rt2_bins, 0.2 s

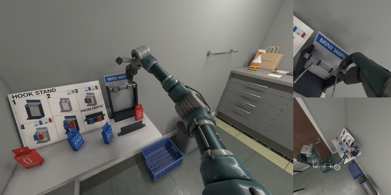R 758 -203 269, 19 1 -98, 98 6 20, 7, tips 15 41 124, 23 63 125, 6 63 125, -10 43 56, -22 41 51. Base. Head -24 30. Camera 137 -41 510, 79 -35 -50, -41 -91 0

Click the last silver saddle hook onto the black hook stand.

0 135 130 123 128 131 126 255 128 128 128 128 128 128 128 128 128 128 128 128 128 128 128 128 128 128 128 128
